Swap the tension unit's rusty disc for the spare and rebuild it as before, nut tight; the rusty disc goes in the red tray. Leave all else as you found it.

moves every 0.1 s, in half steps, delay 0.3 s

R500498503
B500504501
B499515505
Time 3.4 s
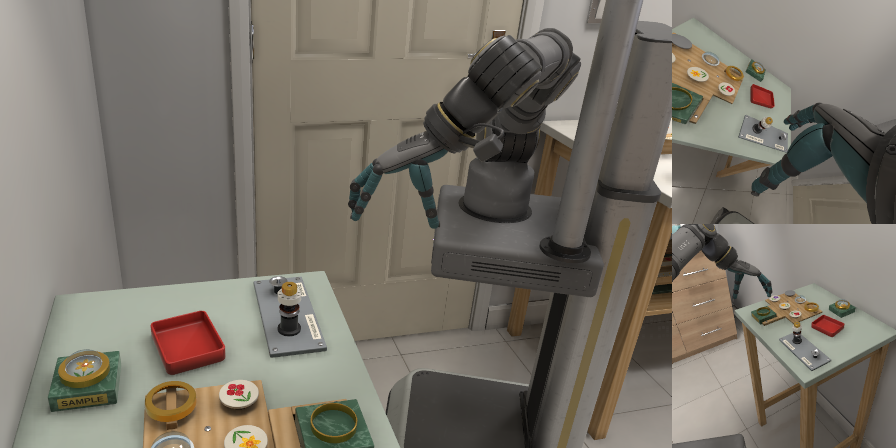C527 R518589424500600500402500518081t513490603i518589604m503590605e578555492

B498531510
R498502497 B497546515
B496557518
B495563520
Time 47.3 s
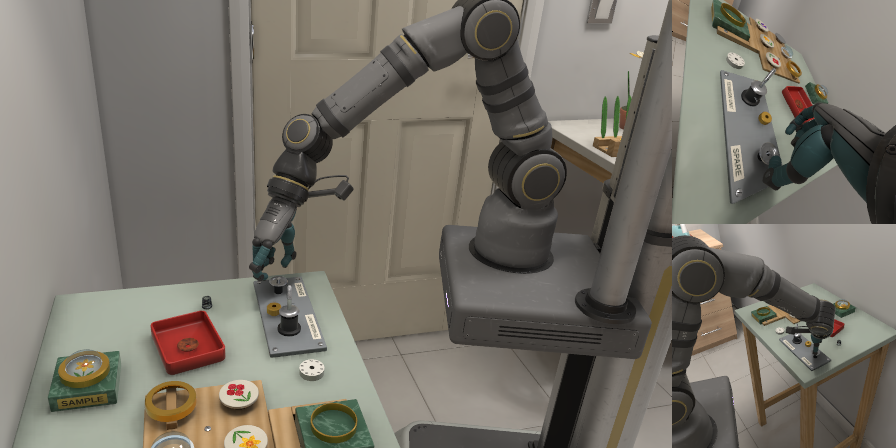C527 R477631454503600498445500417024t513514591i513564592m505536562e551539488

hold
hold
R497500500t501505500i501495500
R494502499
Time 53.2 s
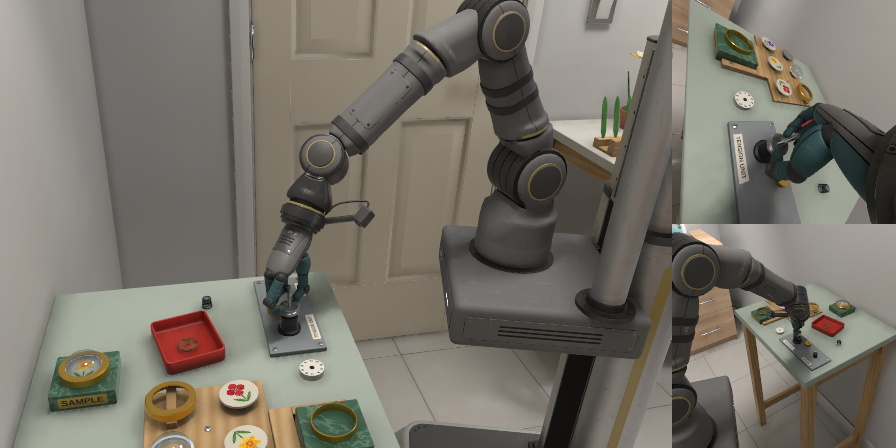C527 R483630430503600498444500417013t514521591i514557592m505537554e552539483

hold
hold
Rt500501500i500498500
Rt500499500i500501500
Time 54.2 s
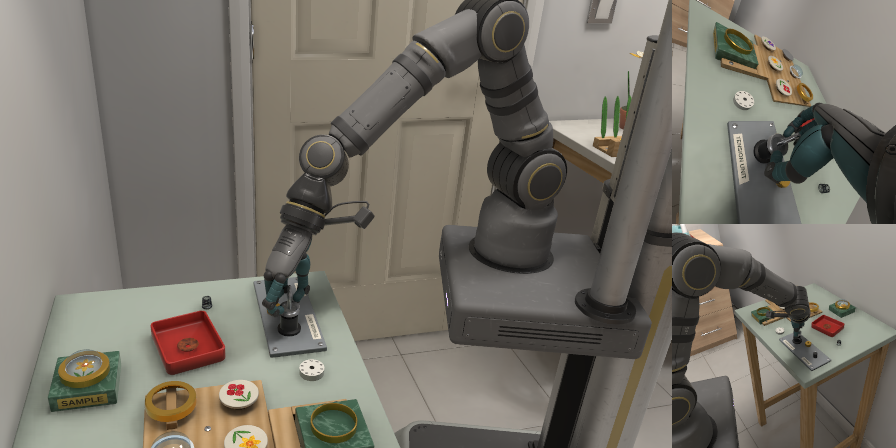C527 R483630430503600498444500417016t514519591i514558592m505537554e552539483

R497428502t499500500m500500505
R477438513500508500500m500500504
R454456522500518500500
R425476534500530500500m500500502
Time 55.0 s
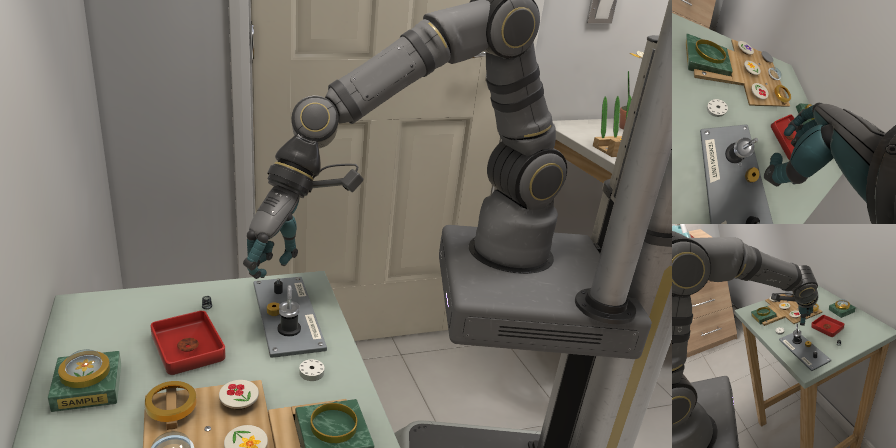C527 R476616434503600498436500423019t513518591i514561592m505537562e556537484

R399554546498538501500
R430578533500528503500
R456590521501518502500
R480580510
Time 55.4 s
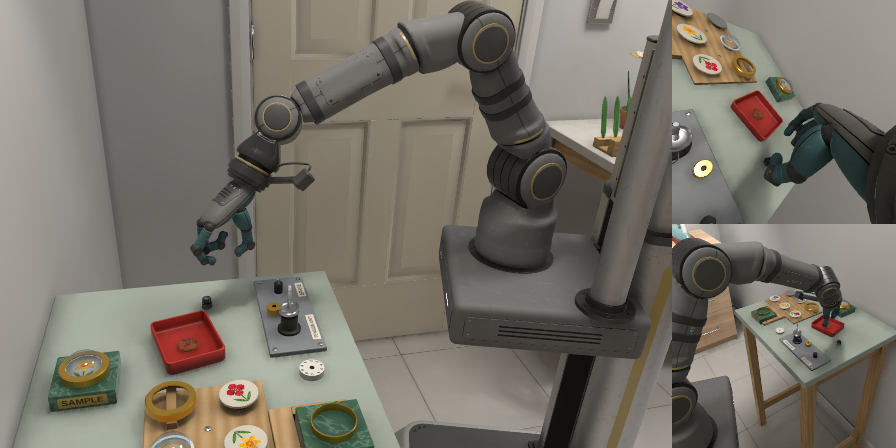C527 R458618442503600497419501441019t513518591i514561592m505537562e547542481

R494560505
R500534503
R501516502
hold
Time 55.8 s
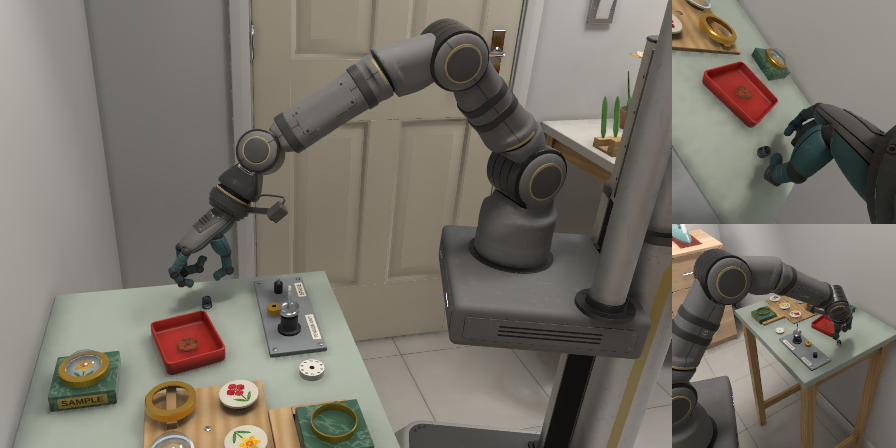C527 R450632445502600497414500450019t513518591i514561592m505537562e539548478

hold
hold
R502510499t501503500i500497500
R502520499t501505500i500495500
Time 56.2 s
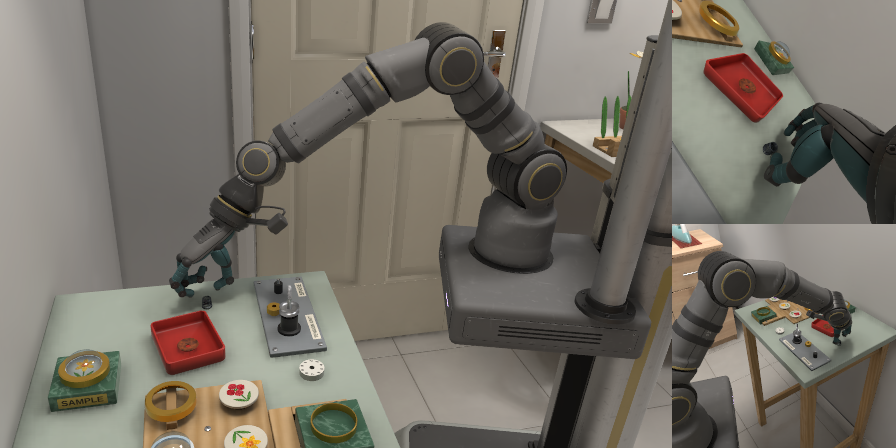C527 R450635445502600497414500450019t513518591i514561592m505537562e537550479

R502526499i500495500
R500524500t500503500i500495500
R500516500t500502500i501495500
Rt500502500i501495500
Rt501503500i501495500
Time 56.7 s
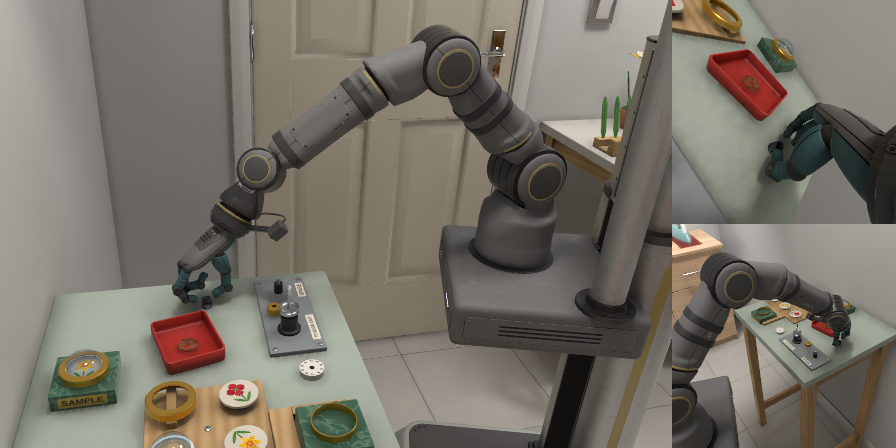C527 R450638445502600497414500450012t514522591i514556592m505537562e536550479

Rt500503500i500495500
Rt500503500
Rt500499499i500499499
Rt500501498i501497498m500500499
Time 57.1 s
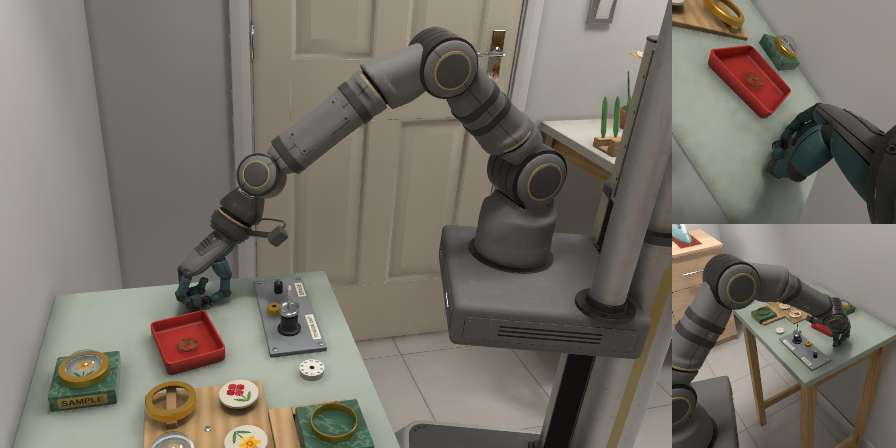C527 R450640445502600497414500450006t515525591i515550592m505537562e535551479

Rt500502498m500500497
hold
R500494503i500497499m500500497
R500470503m500500497
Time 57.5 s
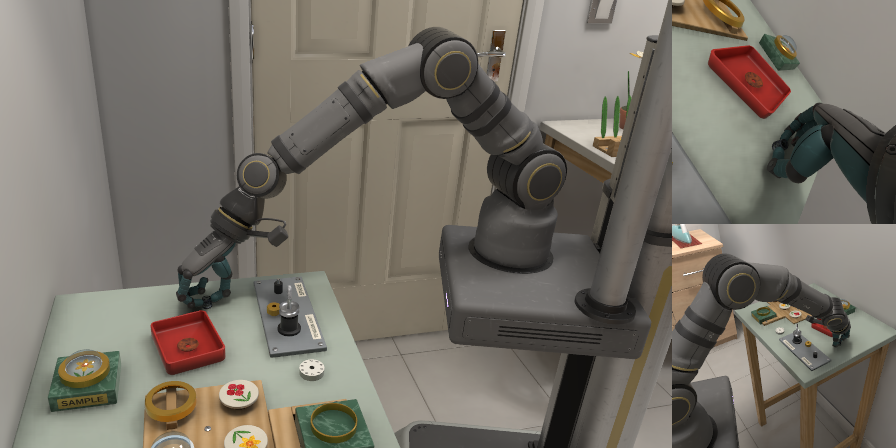C527 R450640445502600497414500450005t514525590i516548591m505537561e535551479

R501438502
R510404497500496500500m500500498
R524384492500492500500
R552388479500480500500
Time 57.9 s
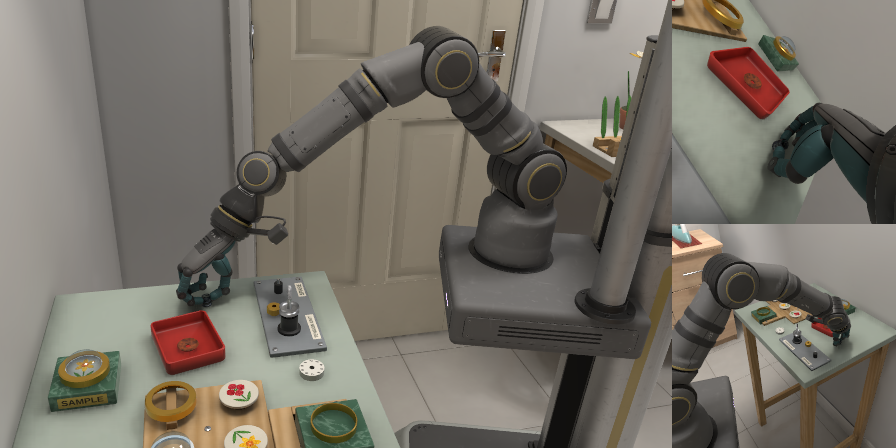C527 R450638445502600497414500450004t514526590i515549592m505537557e535551479

R580406467500468500500
R606438455499458498500
R620466447499452498500
R619486448499452498500
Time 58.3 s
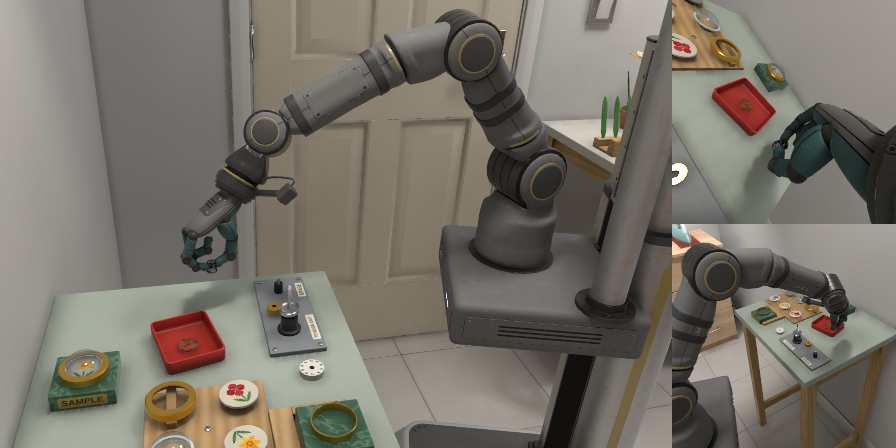C527 R455621443501600497417500445004t514526590i515549592m505537556e543545479

R608498453500456500500
R583510464500466500500
R559520475500476500500
R535520486
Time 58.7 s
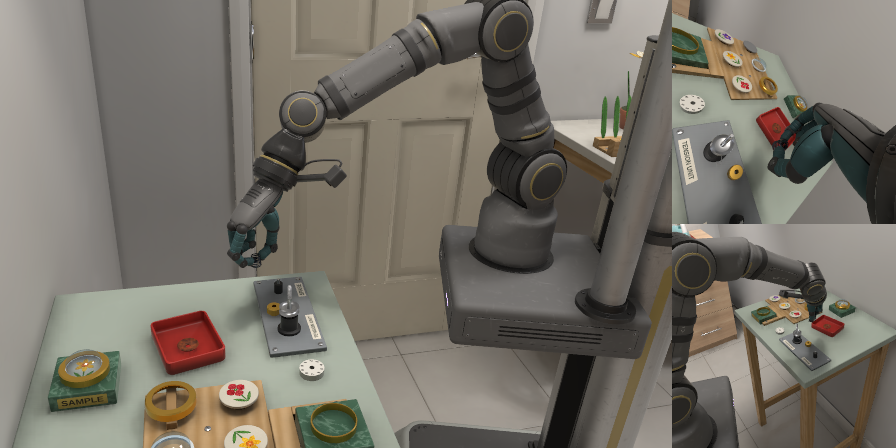C527 R473615434502600498433500426004t514526590i515549592m505537556e554538483

hold
R504504499499498498500
hold
R498500501
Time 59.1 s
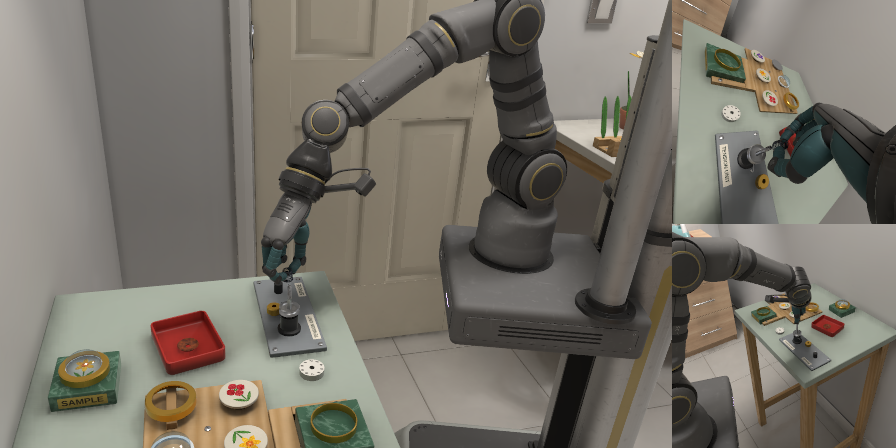C527 R483617430502600498444500417004t514526590i515549592m505537556e558536484

hold
R501502502
R501504502
R501506502
R501508502
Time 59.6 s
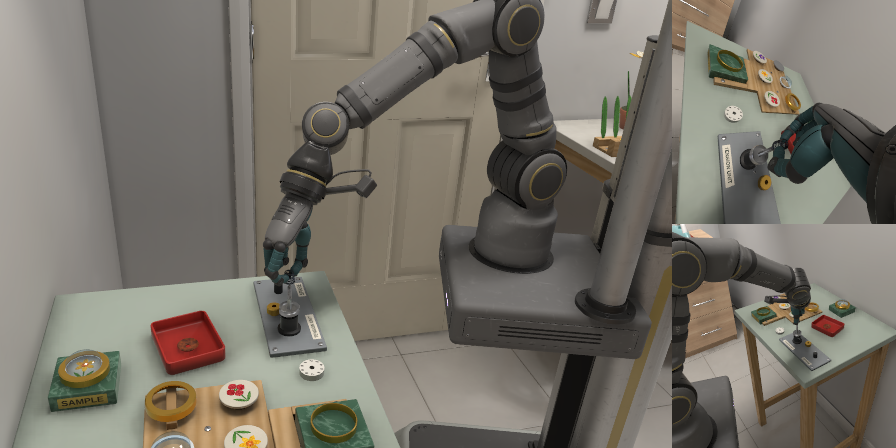C527 R483618430503600498444500417004t514526590i515549592m505537556e558536484

R501510502
R500512503
R500514503
R498516501
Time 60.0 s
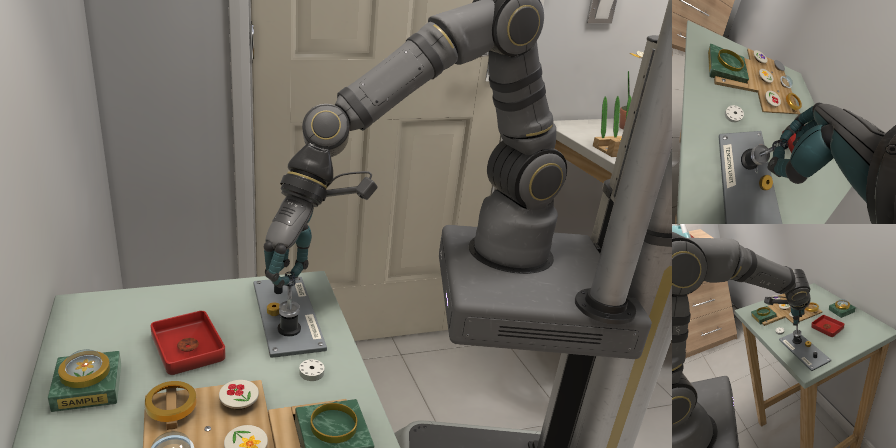C527 R483619430503600498444500417004t514526590i515549592m505537556e557536484

R498516501
R498514501
R500514503
R500514503
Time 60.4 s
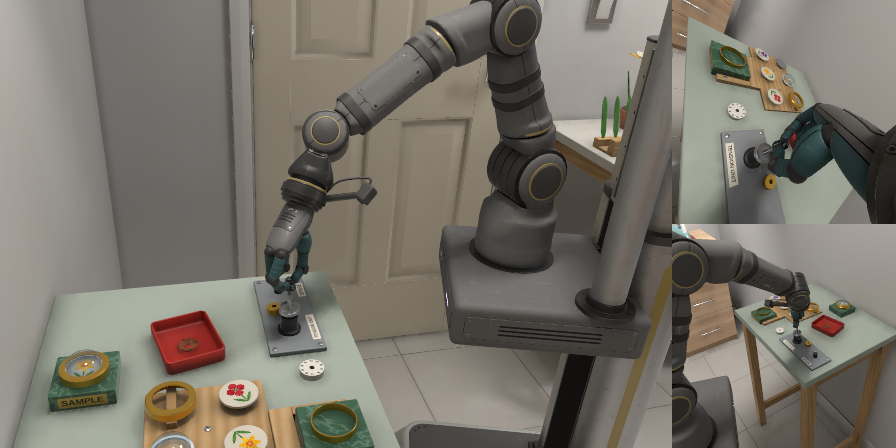C527 R484621430503600498444500417004t514526590i515549592m505537556e557537484

R500514503
R500514500
R500514500
R500516500
